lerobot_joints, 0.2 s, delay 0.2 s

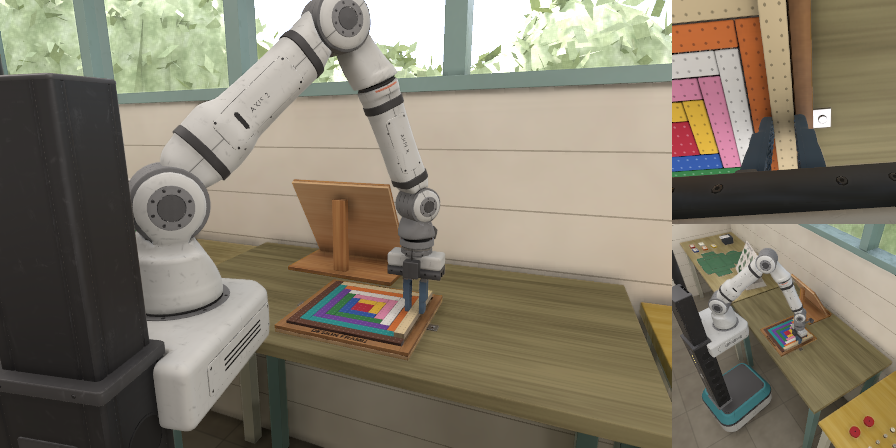R joints 51 42 115 0 23 -39, 361 -366 40, 0 0 -100, -21 -98 0, 19. Torso joints 565. Base. Camera -539 -412 440, 94 23 -24, 23 -97 -2
{"j1.pos": 50.7, "j2.pos": 41.6, "j3.pos": 115.5, "j4.pos": 0.5, "j5.pos": 22.7, "j6.pos": -39.1, "grip.pos": 18, "t1.pos": 565.2, "forward.pos": 0.0, "left.pos": 0.0, "turn_left.pos": 0.0}

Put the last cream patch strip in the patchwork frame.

{"j1.pos": 50.6, "j2.pos": 42.0, "j3.pos": 115.4, "j4.pos": 0.4, "j5.pos": 22.4, "j6.pos": -39.0, "grip.pos": 0, "t1.pos": 565.2, "forward.pos": 0.1, "left.pos": 0.0, "turn_left.pos": 0.0}
